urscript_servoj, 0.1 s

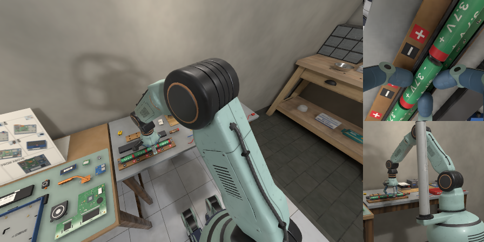R joints -22 26 102 -6 43 23, 439 184 19, 0 0 -100, 100 4 0, 24, tips 0 -22 130, 16 11 131, -15 12 131. Torso joints 197. Camera 49 178 625, 62 -27 -73, -40 -92 0
servoj([-0.3809, 0.4620, 1.7724, -0.1033, 0.7431, 0.4073])
rq_move(212)
set_thumb([0.000, -0.022, 0.130])
set_index([0.016, 0.011, 0.131])
set_middle([-0.015, 0.012, 0.131])
set_torso([0.197])

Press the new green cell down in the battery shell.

servoj([-0.3810, 0.4673, 1.7717, -0.1049, 0.7394, 0.4082])
rq_move(182)
set_thumb([0.000, -0.026, 0.133])
set_index([0.026, 0.014, 0.134])
set_middle([-0.026, 0.014, 0.134])
